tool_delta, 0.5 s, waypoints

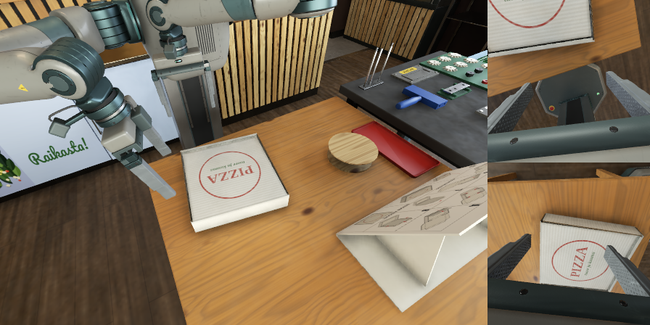R -202 390 363, 25 97 7, -28 0 96, 128. L -191 403 640, 2 100 -5, -96 1 -28, 128. Base. Camera 571, -4 72 69, 100 6 0

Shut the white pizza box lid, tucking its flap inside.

done
